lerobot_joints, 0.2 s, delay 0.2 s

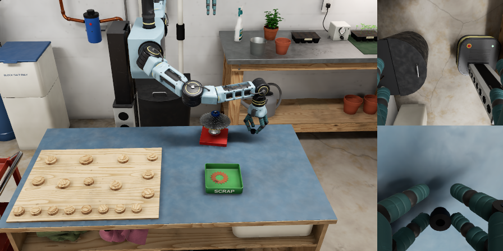R joints 63 42 -54 62 64 -94 47, 578 -360 67, 0 0 -100, 83 -56 0, 21, tips 19 -19 131, 19 18 131, -19 19 131, -19 -19 131. L joints 5 134 7 92 134 -99 96, 382 422 398, 0 0 -100, 0 -100 0, 112, tips 19 66 131, 19 -66 131, -19 -66 131, -19 66 131. Torso joints 753. Base. Camera 277 -1733 1031, -1 82 -57, 100 1 0
{"right_j1.pos": 62.6, "right_j2.pos": 41.7, "right_j3.pos": -53.7, "right_j4.pos": 61.9, "right_j5.pos": 64.0, "right_j6.pos": -94.5, "right_j7.pos": 47.0, "right_grip.pos": 19, "right_thumb_x.pos": 18.6, "right_thumb_y.pos": -18.7, "right_thumb_z.pos": 131.4, "right_index_x.pos": 18.6, "right_index_y.pos": 18.3, "right_index_z.pos": 131.1, "right_middle_x.pos": -18.6, "right_middle_y.pos": 19.0, "right_middle_z.pos": 131.2, "right_ring_x.pos": -18.6, "right_ring_y.pos": -18.9, "right_ring_z.pos": 131.4, "left_j1.pos": 5.0, "left_j2.pos": 133.6, "left_j3.pos": 6.7, "left_j4.pos": 91.7, "left_j5.pos": 134.4, "left_j6.pos": -98.6, "left_j7.pos": 96.0, "left_grip.pos": 100, "left_thumb_x.pos": 18.6, "left_thumb_y.pos": 66.1, "left_thumb_z.pos": 131.1, "left_index_x.pos": 18.6, "left_index_y.pos": -66.1, "left_index_z.pos": 131.0, "left_middle_x.pos": -18.6, "left_middle_y.pos": -66.1, "left_middle_z.pos": 131.0, "left_ring_x.pos": -18.6, "left_ring_y.pos": 66.1, "left_ring_z.pos": 131.0, "t1.pos": 752.6, "forward.pos": 0.0, "left.pos": 0.0, "turn_left.pos": 0.0}

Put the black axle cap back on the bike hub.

{"right_j1.pos": 61.3, "right_j2.pos": 45.9, "right_j3.pos": -52.6, "right_j4.pos": 70.3, "right_j5.pos": 66.0, "right_j6.pos": -97.4, "right_j7.pos": 46.8, "right_grip.pos": 19, "right_thumb_x.pos": 18.6, "right_thumb_y.pos": -19.1, "right_thumb_z.pos": 131.7, "right_index_x.pos": 18.6, "right_index_y.pos": 19.4, "right_index_z.pos": 131.0, "right_middle_x.pos": -18.6, "right_middle_y.pos": 16.9, "right_middle_z.pos": 130.7, "right_ring_x.pos": -18.6, "right_ring_y.pos": -16.9, "right_ring_z.pos": 130.6, "left_j1.pos": 5.1, "left_j2.pos": 133.6, "left_j3.pos": 6.6, "left_j4.pos": 91.8, "left_j5.pos": 134.4, "left_j6.pos": -98.6, "left_j7.pos": 96.0, "left_grip.pos": 100, "left_thumb_x.pos": 18.6, "left_thumb_y.pos": 66.1, "left_thumb_z.pos": 131.1, "left_index_x.pos": 18.6, "left_index_y.pos": -66.1, "left_index_z.pos": 131.0, "left_middle_x.pos": -18.6, "left_middle_y.pos": -66.1, "left_middle_z.pos": 131.0, "left_ring_x.pos": -18.6, "left_ring_y.pos": 66.1, "left_ring_z.pos": 131.0, "t1.pos": 752.6, "forward.pos": 0.0, "left.pos": 0.0, "turn_left.pos": 0.0}
